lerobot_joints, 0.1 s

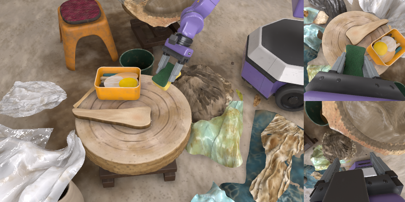R joints 110 -5 66 57 92 97 -154, 555 62 465, 0 0 -100, 0 -100 0, 94. L joints 125 2 -34 89 10 -15 -137, 561 572 396, 29 53 -80, 88 -48 0, 50. Torso joints 212. Camera 397 1337 1107, 19 -65 -74, -96 -27 0
{"right_j1.pos": 109.8, "right_j2.pos": -4.6, "right_j3.pos": 65.8, "right_j4.pos": 57.4, "right_j5.pos": 91.6, "right_j6.pos": 96.6, "right_j7.pos": -154.3, "right_grip.pos": 100, "left_j1.pos": 125.0, "left_j2.pos": 1.8, "left_j3.pos": -34.4, "left_j4.pos": 89.2, "left_j5.pos": 9.9, "left_j6.pos": -15.0, "left_j7.pos": -136.6, "left_grip.pos": 53, "t1.pos": 211.9}

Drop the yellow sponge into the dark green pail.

{"right_j1.pos": 109.9, "right_j2.pos": -4.6, "right_j3.pos": 65.8, "right_j4.pos": 57.4, "right_j5.pos": 91.5, "right_j6.pos": 96.6, "right_j7.pos": -154.2, "right_grip.pos": 100, "left_j1.pos": 125.9, "left_j2.pos": 3.1, "left_j3.pos": -33.6, "left_j4.pos": 89.2, "left_j5.pos": 9.3, "left_j6.pos": -14.9, "left_j7.pos": -137.8, "left_grip.pos": 50, "t1.pos": 211.9}
